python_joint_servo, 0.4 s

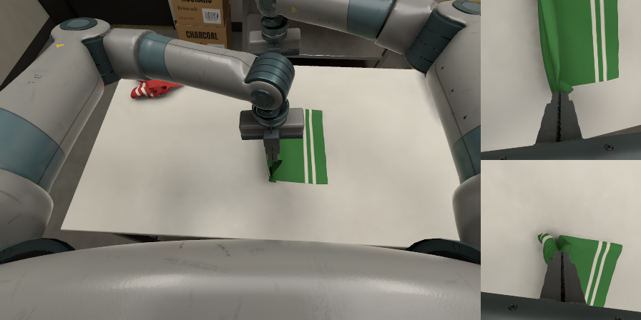R joints 81 21 -88 84 -101 94 -113, 659 -106 930, -1 -12 -99, -7 -99 12, 2. L joints 77 10 -91 121 74 -85 107, 401 -87 930, -1 -15 -99, -6 -99 15, 2. Torso joints 756. Base. Head 0 63. Camera 120 -1 1460, 45 0 -89, 0 -100 0
right.servo_j([1.414, 0.361, -1.540, 1.469, -1.763, 1.643, -1.965])
right.gripper.move(0.002)
left.servo_j([1.345, 0.167, -1.592, 2.106, 1.296, -1.492, 1.871])
left.gripper.move(0.002)
torso.move(0.756)
base.move(0.000, 0.000, 0.000)
head.move(0.001, 1.097)

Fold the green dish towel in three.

right.servo_j([1.391, 0.216, -1.603, 1.334, -1.810, 1.664, -1.943])
right.gripper.move(0.003)
left.servo_j([1.249, 0.347, -1.606, 2.194, 1.174, -1.362, 1.783])
left.gripper.move(0.001)
